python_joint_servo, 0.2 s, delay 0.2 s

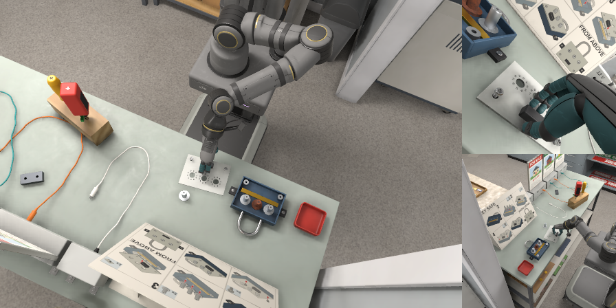R joints -94 73 -86 139 119 51 -64, 436 94 18, 7 2 -100, 100 5 7, 23, tips 12 20 105, 20 55 106, 4 56 106. Torso joints 527. Base. Camera 779 216 990, -39 -7 -92, -39 92 9
arm.servo_j([-1.649, 1.271, -1.508, 2.426, 2.083, 0.889, -1.118])
arm.gripper.move(0.023)
arm.move_thumb(0.012, 0.020, 0.105)
arm.move_index(0.020, 0.055, 0.106)
arm.move_middle(0.004, 0.056, 0.106)
torso.move(0.527)
base.move(0.000, 0.000, 0.000)

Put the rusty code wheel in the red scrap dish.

arm.servo_j([-1.660, 1.257, -1.543, 2.426, 2.039, 0.893, -1.099])
arm.gripper.move(0.029)
arm.move_thumb(0.013, 0.018, 0.104)
arm.move_index(0.018, 0.060, 0.105)
arm.move_middle(0.004, 0.060, 0.105)
